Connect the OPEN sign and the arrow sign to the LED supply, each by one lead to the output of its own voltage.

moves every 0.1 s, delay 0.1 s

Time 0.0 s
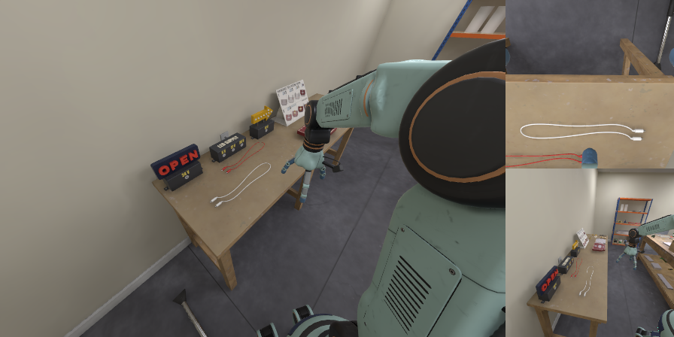C542 R547608354500600500404500471142t500418647i571541647m429541647e548511275

hold
B501499501
B503497503
B506493505
B509489508
B511486511
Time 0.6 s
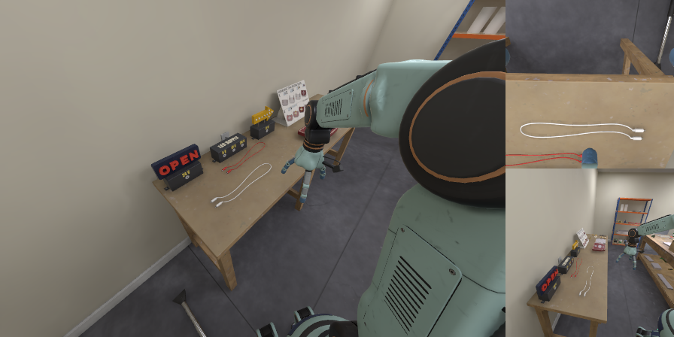C542 R548608354500600500404500471142t500418647i571541647m429541647e548511275

B514483514
B517480516
B520477519
B522475521
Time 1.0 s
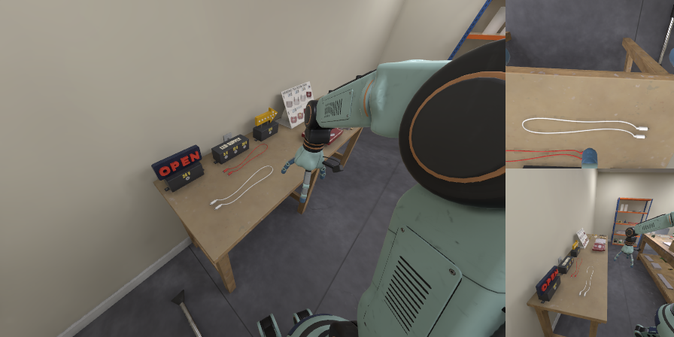C542 R548608354500600500404500471142t500418647i571541647m429541647e548511275

B524473523
B526470524
B527468526
B529466528
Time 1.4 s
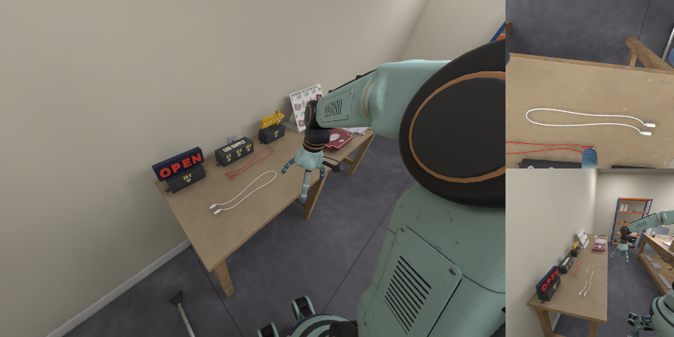C542 R548608354500600500404500471142t500418647i571541647m429541647e548511275

B530465529
B531464529
B533463530
B534462531
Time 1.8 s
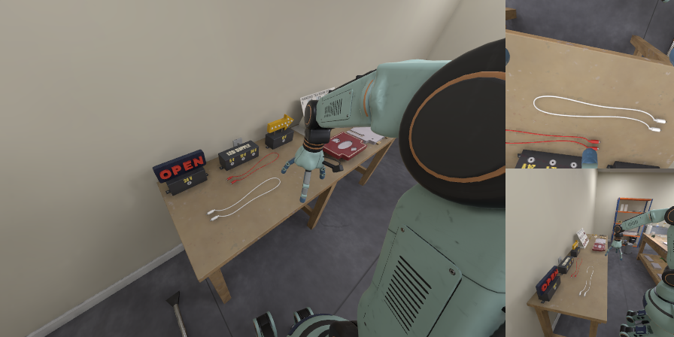C542 R547608354500600500404500471142t500418647i571541647m429541647e548511275

B533462531
B533463531
B533463531
B532463531
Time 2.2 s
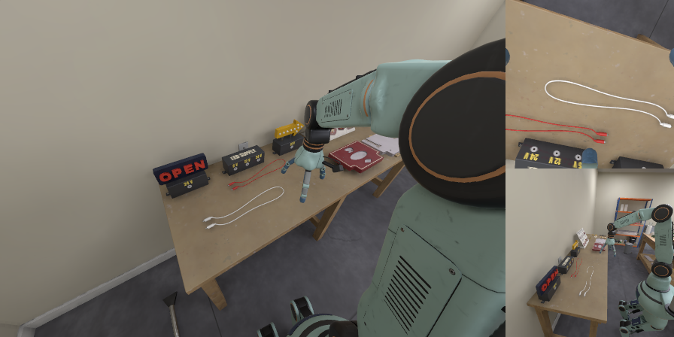C542 R547608354500600500404500471142t500418647i571541647m429541647e547511275

B530465529
B530465528
B529467526
B528469526
